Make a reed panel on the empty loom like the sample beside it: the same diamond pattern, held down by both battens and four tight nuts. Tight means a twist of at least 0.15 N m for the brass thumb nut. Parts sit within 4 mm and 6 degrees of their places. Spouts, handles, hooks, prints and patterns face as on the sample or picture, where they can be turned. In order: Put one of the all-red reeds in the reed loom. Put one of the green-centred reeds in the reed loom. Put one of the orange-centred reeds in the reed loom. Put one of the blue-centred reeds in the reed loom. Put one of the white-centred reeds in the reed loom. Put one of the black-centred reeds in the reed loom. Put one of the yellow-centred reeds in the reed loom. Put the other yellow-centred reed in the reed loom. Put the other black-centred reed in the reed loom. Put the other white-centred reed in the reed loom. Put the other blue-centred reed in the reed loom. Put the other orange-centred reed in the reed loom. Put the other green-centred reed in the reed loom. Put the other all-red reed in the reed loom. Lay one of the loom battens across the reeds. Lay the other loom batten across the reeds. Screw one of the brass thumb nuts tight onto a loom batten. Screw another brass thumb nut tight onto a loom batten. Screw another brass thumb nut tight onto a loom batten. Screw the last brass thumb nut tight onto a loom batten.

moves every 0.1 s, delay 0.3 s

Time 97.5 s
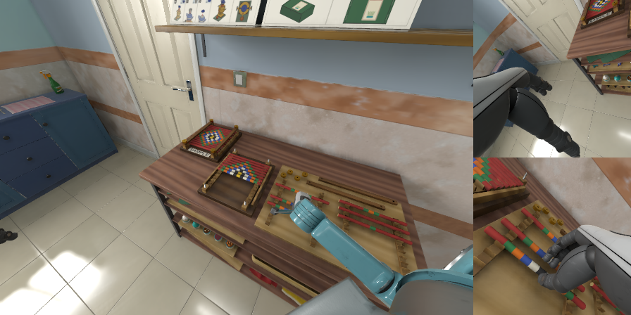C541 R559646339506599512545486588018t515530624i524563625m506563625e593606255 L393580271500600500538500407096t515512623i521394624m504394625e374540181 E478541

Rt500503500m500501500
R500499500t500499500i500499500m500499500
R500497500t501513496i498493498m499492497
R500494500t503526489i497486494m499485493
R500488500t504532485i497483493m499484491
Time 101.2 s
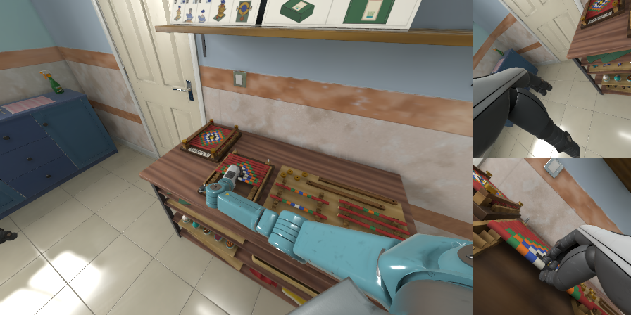C541 R499643382524583550536444575008t515534624i523558626m507557625e534598294 L393580271500600500538500407096t515512623i521394624m504394625e374540181 E478541

Rt500499500i499502500m500501500
Rt500499500m500502500
Rt500498500i500503500m500503500
Rt500494500i500507500m500508500
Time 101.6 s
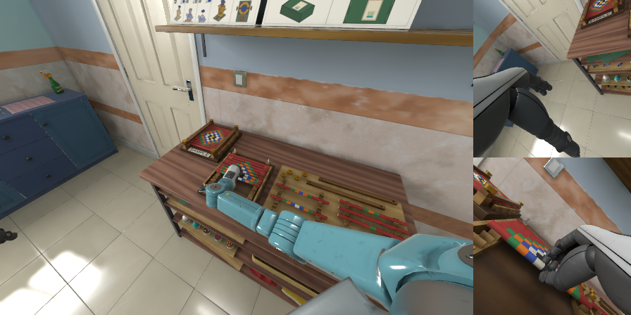C541 R499643382524583550536445575012t515532624i523559626m506559625e534598294 L393580271500600500538500407096t515512623i521394624m504394625e374540181 E478541

Rt500493500i500510500m500509500
Rt500496500i501510500m500508500
Ri501503500m500506500
R500498501m500501500
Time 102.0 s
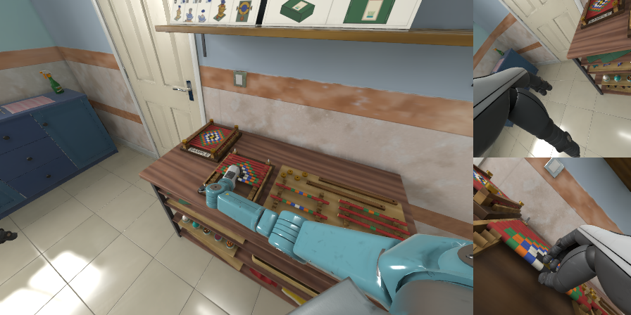C541 R499644382524583550536445575022t515527624i523565625m506564625e534598294 L393580271500600500538500407096t515512623i521394624m504394625e374540181 E478541

R500491500i500498500
R501481499m500498500
R509471495498501501500i500499500
R519465491495501502500
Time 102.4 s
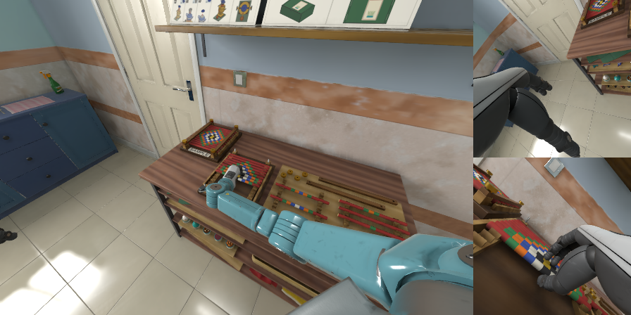C541 R499642382524583549536445575028t515526624i524569625m506569625e535599294 L393580271500600500538500407096t515512623i521394624m504394625e374540181 E478541

R533474483493500504500e540513493
R543488477492500504500e547514488
R548497474491501504500
R549500474491501504500
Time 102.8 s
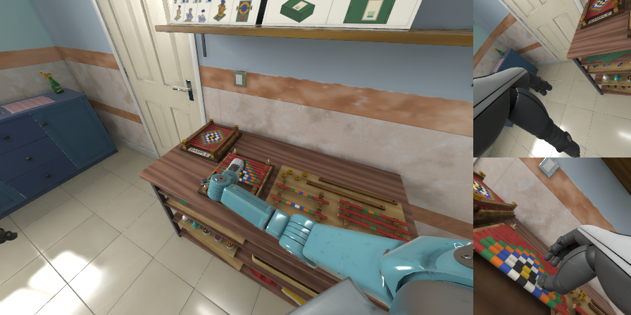C541 R507631378522587544538451578026t515526624i524568625m506568625e546603293 L393580271500600500538500407096t515512623i521394624m504394625e374540181 E478541

R549501474491501504500
R549501474491501504500
R548501474491501505500e544500480
R549501474492502505500e545496479
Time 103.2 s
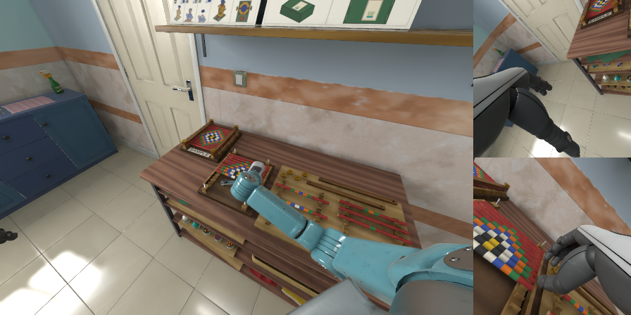C541 R527630367517593532541464584026t515526624i524568625m506567625e565607285 L393580271500600500538500407096t515512623i521394624m504394625e374540181 E478541

R549501474492501504500
R548503475491501504500
R544510476492501504500
R538518480494501503500
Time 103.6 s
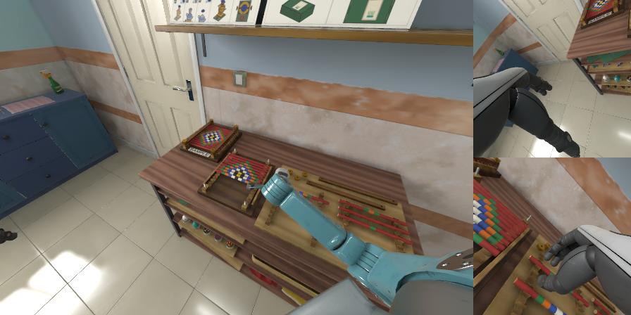C541 R547631356510597521544477587026t515526624i524568625m506567625e584606275 L393580271500600500538500407096t515512623i521394624m504394625e374540181 E478541

R524522487
R510521494
R502513499
R500505500499500500500
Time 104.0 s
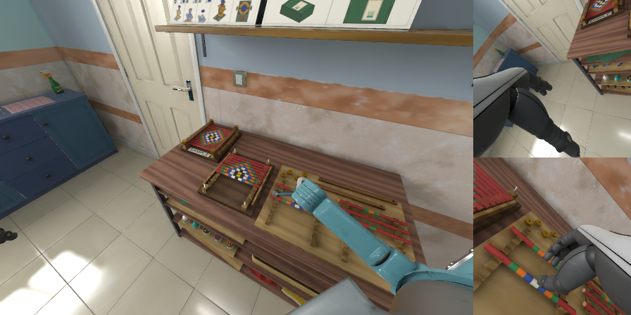C541 R562637347506599512546486588026t515526624i524568625m506567625e597602265 L393580271500600500538500407096t515512623i521394624m504394625e374540181 E478541

hold
hold
R500500500
R500505500t500505500i500495500m500495500
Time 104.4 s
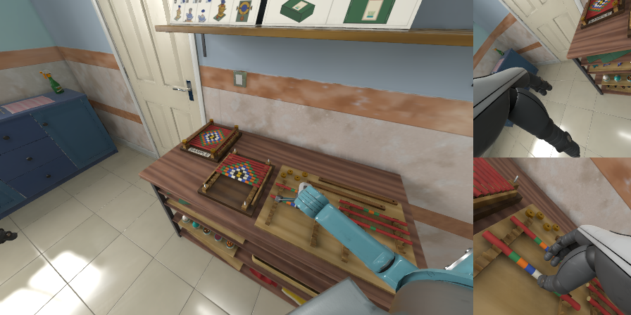C541 R563640347506599511546487588026t515526624i524568625m506567625e597603264 L393580271500600500538500407096t515512623i521394624m504394625e374540181 E478541

R500513500t500510500m500490500
R500518500501500499500i500495500m500496500e499501498
R500516500t500503500i500495500m500495500
R500511500500500500500t500502500i500495500
R500506500t501507498i499496499m500495499
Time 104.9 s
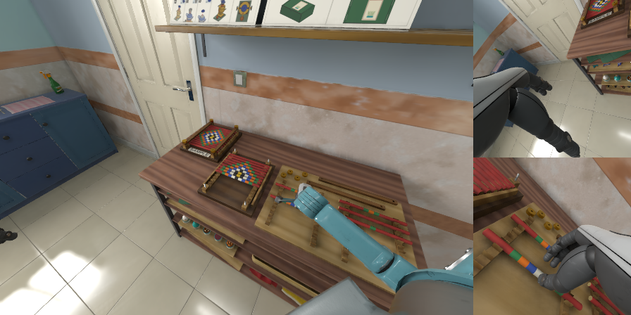C541 R563644347506599511546487588015t515532624i524564625m506561625e596603263 L393580271500600500538500407096t515512623i521394624m504394625e374540181 E478541

R500502500t503521492i498491496m499490495
Rt504532484i497485493m499484492
R500499500t504528487i498487495m499485493
R500497500t504528487i498486495m499485493
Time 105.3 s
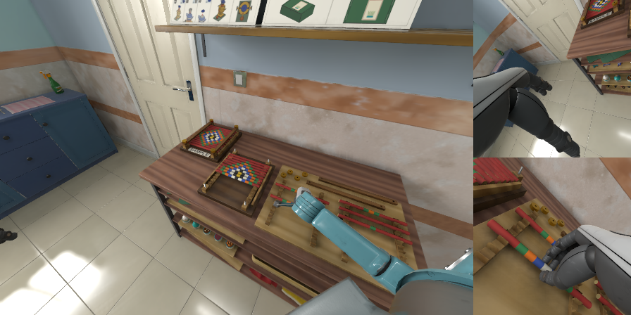C541 R563647347507599512546486588009t515535624i524560625m507559625e596603263 L393580271500600500538500407096t515512623i521394624m504394625e374540181 E478541

R500491500m498484492
R500484500t503525489i497487495m498485493
R497473502501500499500t502522491i498489496m499487494
R491461504503500498500t502519492i498491496m499489495
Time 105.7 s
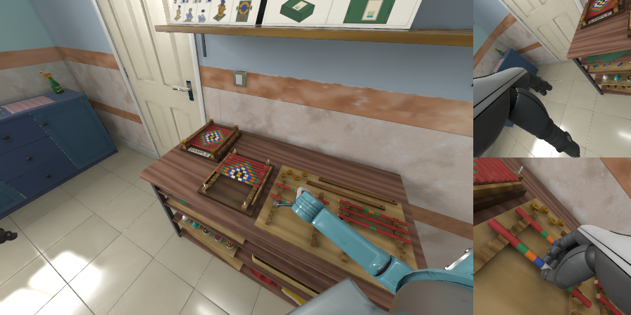C541 R563647347507599512546487588007t515537623i524559625m507559625e596603263 L393580271500600500538500407096t515512623i521394624m504394625e374540181 E478541

R479462509505500497500t502517494i499492497m499490496
R464475516507500496500t501515494i499493497m499491495
R453488522509500496500t501515495m500491496e462511529
R448496524509499496500t501515495
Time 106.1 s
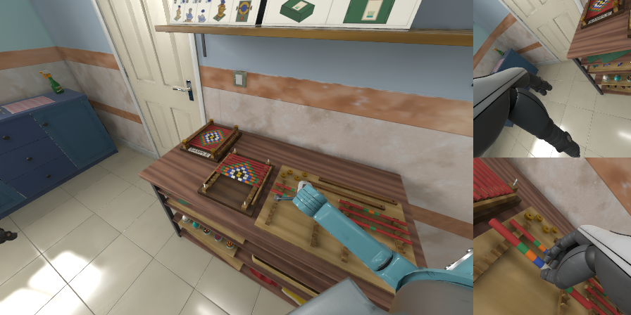C541 R561634348508599515546483587007t515537623i524559625m506559625e594604267 L393580271500600500538500407096t515512623i521394624m504394625e374540181 E478541

R447499524509499495500t501518493i498492497m499490495
R447500523509499495500t502520492i498492497
R448501523509499496500i498491497m499489495
R448501524509499496500t502522491i499490496m499488494
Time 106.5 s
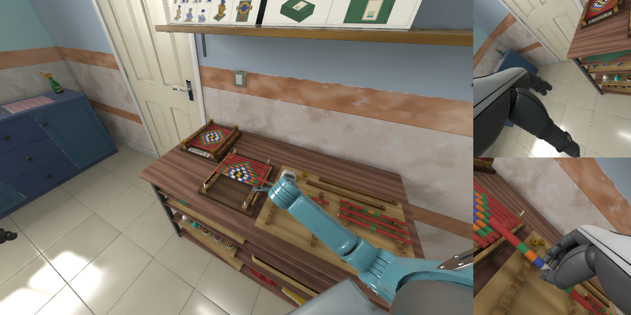C541 R542629357514595526544470585008t515536624i524559625m507559625e576608279 L393580271500600500538500407096t515512623i521394624m504394625e374540181 E478541

R448501524509500496500t502523490i498489496m499487494
R448501524510499496500i498489496e453489520
R450506522509499496500t502523491e455485518
R455514520507499497500
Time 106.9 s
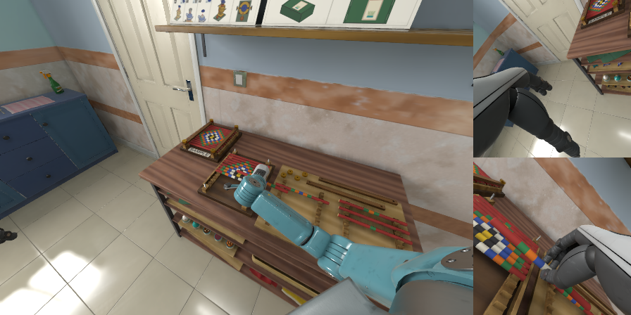C541 R520629368520590538541456580007t515536624i524559625m506558625e556607286 L393580271500600500538500407096t515512623i521394624m504394625e374540181 E478541

R467521515505499498500
R483524508t501521491m500488494
R495519503t501520492i499490497m500489495
R500509501t501519493
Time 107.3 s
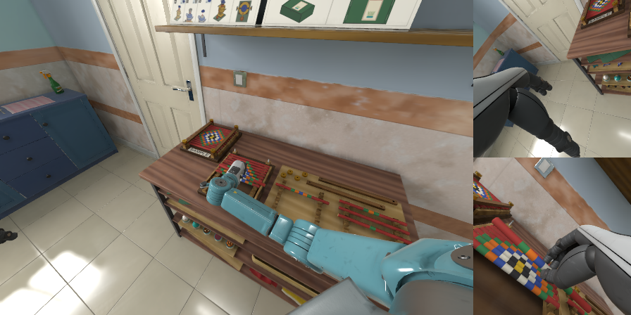C541 R500633377525584549537445575007t515537624i523559625m505558625e537601292 L393580271500600500538500407096t515512623i521394624m504394625e374540181 E478541

Rt501518493i499491497
R501501499t500517494i499492497m500490495
Rt500516494
R500502500t500514495i499494498m500492496
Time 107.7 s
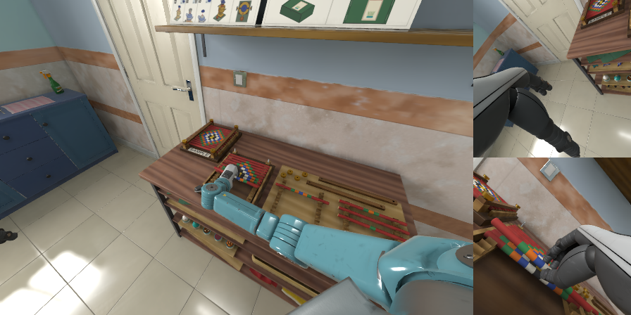C541 R497638378525583550537444574007t515536624i524559625m505558625e534600293 L393580271500600500538500407096t515512623i521394624m504394625e374540181 E478541

R500506499499498498500
R499511498498496497500t500514495
R500514498
R500512499
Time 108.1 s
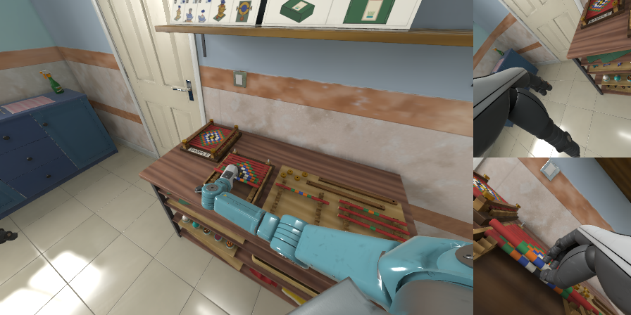C541 R497639378525583550537444574007t515536624i524559625m506558625e535600292 L393580271500600500538500407096t515512623i521394624m504394625e374540181 E478541

R500507500
hold
Rt500515495m500491496
hold
